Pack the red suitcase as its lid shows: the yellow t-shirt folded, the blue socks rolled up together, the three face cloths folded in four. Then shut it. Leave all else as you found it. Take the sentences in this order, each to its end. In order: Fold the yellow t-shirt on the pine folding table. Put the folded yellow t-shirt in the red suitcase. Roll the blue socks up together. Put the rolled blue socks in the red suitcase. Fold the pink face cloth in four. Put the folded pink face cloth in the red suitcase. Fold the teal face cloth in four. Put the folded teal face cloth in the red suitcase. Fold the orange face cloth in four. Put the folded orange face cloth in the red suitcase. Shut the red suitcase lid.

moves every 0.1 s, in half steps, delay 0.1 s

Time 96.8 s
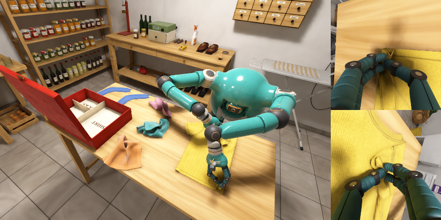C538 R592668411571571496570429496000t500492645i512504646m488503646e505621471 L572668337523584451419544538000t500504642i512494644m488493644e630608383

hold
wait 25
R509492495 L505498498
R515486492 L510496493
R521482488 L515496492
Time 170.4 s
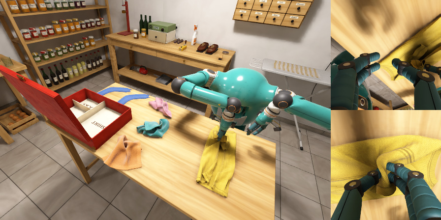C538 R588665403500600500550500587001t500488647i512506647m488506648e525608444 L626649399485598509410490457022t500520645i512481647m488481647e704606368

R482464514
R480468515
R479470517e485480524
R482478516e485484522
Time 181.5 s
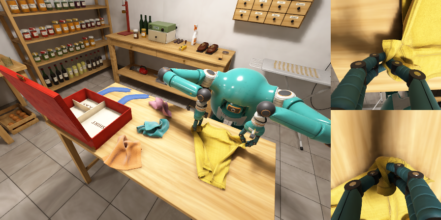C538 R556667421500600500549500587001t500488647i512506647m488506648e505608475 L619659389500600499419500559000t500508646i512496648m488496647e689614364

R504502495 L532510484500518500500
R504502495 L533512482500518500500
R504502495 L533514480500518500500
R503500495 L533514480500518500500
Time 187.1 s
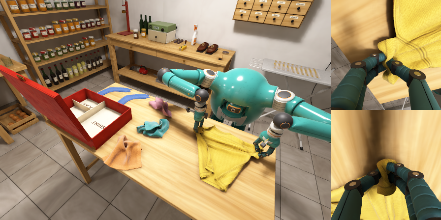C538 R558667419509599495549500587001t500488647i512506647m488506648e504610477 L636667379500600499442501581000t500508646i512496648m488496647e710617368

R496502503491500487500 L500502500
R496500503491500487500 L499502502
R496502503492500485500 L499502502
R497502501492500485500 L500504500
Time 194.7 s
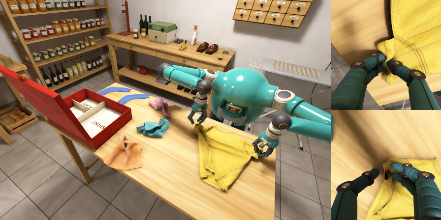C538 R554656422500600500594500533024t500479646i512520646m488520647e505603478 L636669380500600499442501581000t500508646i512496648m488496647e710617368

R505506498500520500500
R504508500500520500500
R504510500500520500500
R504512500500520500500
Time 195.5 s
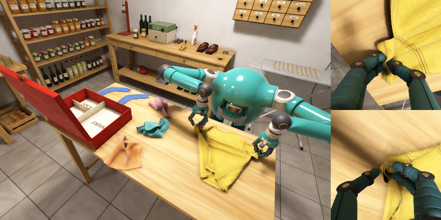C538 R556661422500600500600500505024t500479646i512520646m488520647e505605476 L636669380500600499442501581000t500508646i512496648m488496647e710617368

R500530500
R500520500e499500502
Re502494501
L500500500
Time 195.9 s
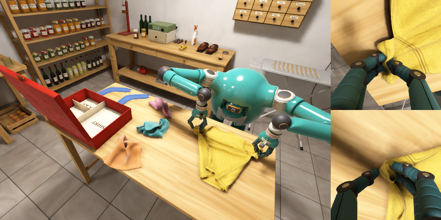C538 R556666422500600500600500503024t500479646i512520646m488520647e505607475 L636669380500600499442501581000t500508646i512496648m488496647e710617368

hold
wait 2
Rt500505500i500495500m500495500
hold
Rt500505500i500495500m500495500
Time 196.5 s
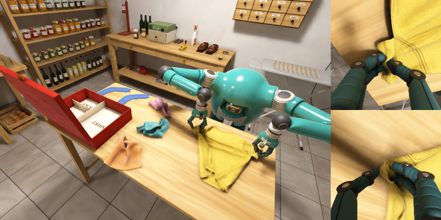C538 R556666422500600500600500503022t500480646i512519646m488519647e505606476 L636669380500600499442501581000t500508646i512496648m488496647e710617368

Rt500505500i500495500m500495500
Rt500505500i500495500m500495500
Rt500505500i500495500m500495500
Rt500505500i500495500m500495500
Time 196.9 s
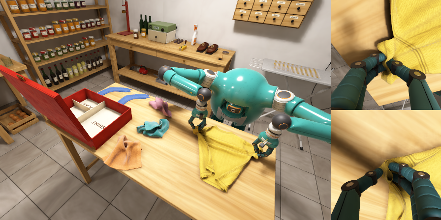C538 R556666422500600500600500503009t500486646i512513647m488513647e505606476 L636669380500600499442501581000t500508646i512496648m488496647e710617368

Rt500505500i500495500m500495500
Rt500505500i500495500m500495500
Rt500505500i500495500m500494500
Rt500506500i500494500m500494500
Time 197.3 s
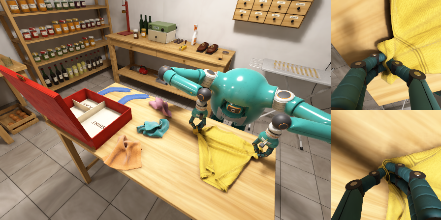C538 R556666422500600500600500503000t500492646i512507647m488507647e505606476 L636669380500600499442501581000t500508646i512496648m488496647e710617368

Rt500507499i500493499m500493499
Rt500509496i500492497m500492497
Rt500520489i500484492m500483492
Rt500529482i500476487m500476487
Rt500530481i500476487m500475486
Ri500476487
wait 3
R497496501499500497500
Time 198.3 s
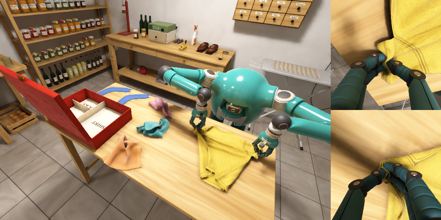C538 R556666422500600500600500503000t500495646i512504647m488505648e505606476 L636669380500600499442501581000t500508646i512496648m488496647e710617368

R495494502501500494500
R492492503501500489500
R490490502499500488500
R488492501499500488500
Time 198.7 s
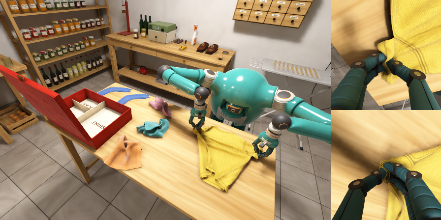C538 R555665422505600500600495503000t500495646i512504647m488505648e504606478 L636669380500600499442501581000t500508646i512496648m488496647e710617368

R488492501501500489500
R487494500501500487500
R486496502500500487500
R486498502499500488500
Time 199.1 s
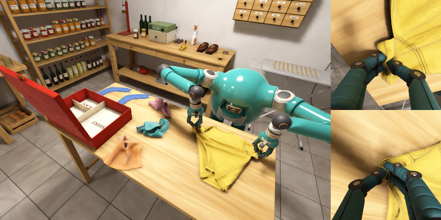C538 R553663422514599500599486503000t500495646i512504647m488504648e503607483 L636669380500600499442501581000t500508646i512496648m488496647e710617368

R486500502501500489500
R486502502501500487500
R483504503501500489500
R483504503499500488500
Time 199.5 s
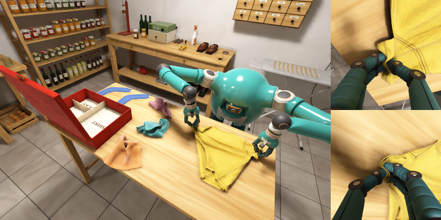C538 R550663423523597500597477503000t500495646i512504647m488504648e502608488 L636669380500600499442501581000t500508646i512496648m488496647e710617368

R481504502499500488500
R481506502501502487500
R483506503501500487500
R483506503501500489500
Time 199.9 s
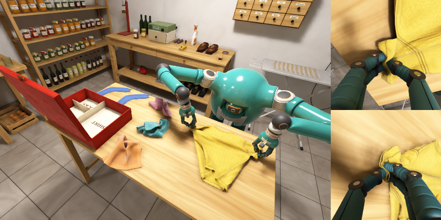C538 R546665424532595501595468502000t500495646i512504647m488504648e500610493 L636669380500600499442501581000t500508646i512496648m488496647e710617368

R483508503499500488500
R485510504499500488500
R488510503501500489500
R488510503501500489500
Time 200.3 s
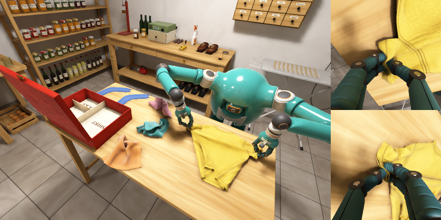C538 R543666424539592500592461502000t500495646i512504647m488504648e500611495 L636669380500600499442501581000t500508646i512496648m488496647e710617368

R489512504501500489500
R490510502500500491500
R495508502501500494500
R497504501500500496500
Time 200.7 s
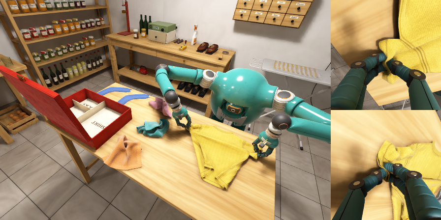C538 R541668425546589501589454503000t500495646i512504647m488504648e500613497 L636669380500600499442501581000t500508646i512496648m488496647e710617368

hold
hold
R497504501 L501504498
R496508503 L503508499
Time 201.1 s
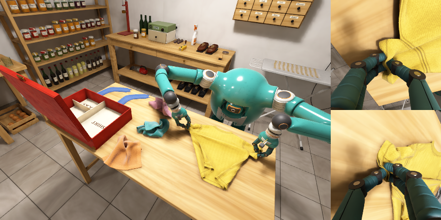C538 R541669425547588501588453503000t500495646i512504647m488504648e500613498 L636669380500600499442501581000t500508646i512496648m488496647e710617368

hold
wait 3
Rt500527483i500479488m500478487 Lt500474484i500522487m500519489
Rt500512491i500492494m500491493 Lt500489492i500508493m500505495
Rt500492498i500510498m500509498 Lt500510498i500487498m500486499
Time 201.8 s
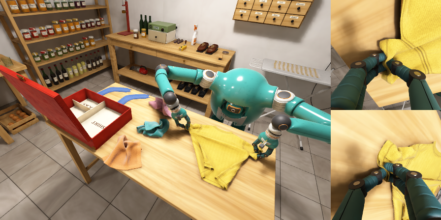C538 R541670425547588501588453503000t500495646i512504647m488505648e500614498 L636670380500600499442501581000t500508646i512496648m488496647e710618368

Rt500481499i500518499m500518499 Lt500521500i500482499m500479500
Rt500479501i500520501m500519500 Lt500523501i500475500m500476501
Rt500486501i500513501m500513500 Lt500515501i500483501m500485501
Rt500496500i500505500m500505500 Lt500505500i500492500m500494500
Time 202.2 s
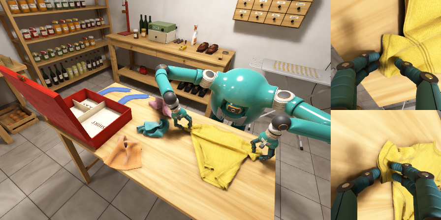C538 R541670425547588501588453503027t500477645i512521646m488521646e500614498 L637670380500600499442501581036t500528645i512476646m488474646e710618368

Rm500500501
Rt500501500i500499500m500499500 Lt500499500
Rm500499500
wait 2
R492480503501500507500t500495500i500505500m500505500 L504482497t500496500i500504500m500504500
R486460507500502513500 L507466494502500501500
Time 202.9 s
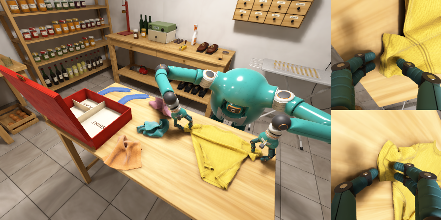C538 R540669425547588501588453502030t500476645i512523646m488523647e500614498 L637669380500600499442501582041t500529645i512472646m488472646e710618368

R483450503500502520500e505470504 L508458493t500498500i500501500m500501500
R486454496501504522500 L505458494t500491498i500507499m500507499
R498466477501506522500 L493466486501498498500t500497500i500502500m500502500
R508478460502510519500 L481476475501496498500t500491498i500507499m500507499
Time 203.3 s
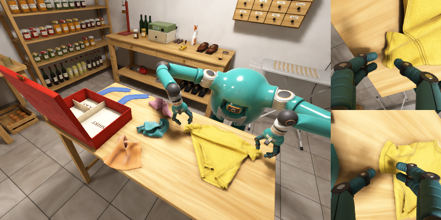C538 R537659424531595500595469500040t500471645i512528646m488528647e501608496 L637660378500600500442500581027t500522644i512478646m488478646e711614369

R517484440501512516500 L469482463500494500500t500503502i500498501m500498501
R525486428500512515500 L462484454500494500500t500504501m500498501
R533490419499510517500 L455488446500496500500
R538492414499510517500 L449490443500496500500e451500486
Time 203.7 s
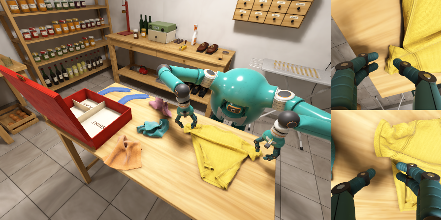C538 R542656409519598498598481491040t500471645i512528646m488528647e504607479 L630656369500600501438499579030t500524645i512477647m488477647e702615366

R540494415500512515500 L449494443500494500500
R539496417500512515500 L453494445497494501500
R537500425500512513500e545490422 L457498449497498501500
R535500430500512509500e549486428 L460498453
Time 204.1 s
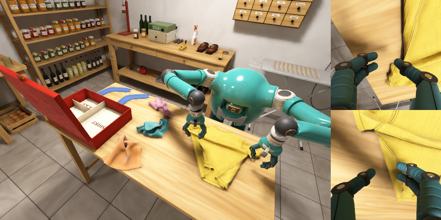C538 R549655393509600497598490484040t500471645i512528646m488528647e510606464 L620655358500600501436500577031t500525645i512476647m488477647e694615364

R536502433501510507500 L463502456500504500500
R537506435502510505500 L464502459500506500500
R537508434502510505500 L462500458497506501500
R539512434502512505500 L462502458497506501500
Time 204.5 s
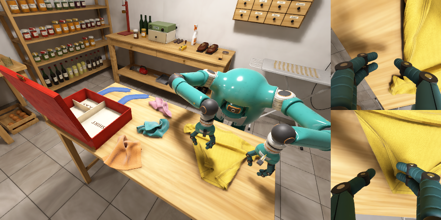C538 R556656379504600498597495476040t500471645i512528646m488528647e521605449 L612655349500600501438499579031t500525645i512476647m488477647e684616363

R541514435502512505500 L464504459499506502500
R539516439502510505500 L466506460500506500500
R534514450501508503500 L471504467
R525510465499506502500 L480502477497502501500
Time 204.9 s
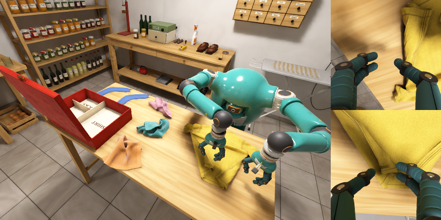C538 R565659365501600500595500468040t500471645i512528646m488528647e536607435 L605656340500600501442499581031t500525645i512476647m488477647e674616364

R513506482499504502500 L490502489497502501500
hold
hold
hold
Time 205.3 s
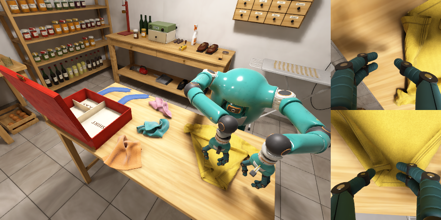C538 R567660362500600500594500466040t500471645i512528646m488528647e542608431 L603656338500600500442500582031t500525645i512476647m488477647e670616364

R498508499t500498500i500502500m500502500
R495518496
R494528493
R493530492e501510498
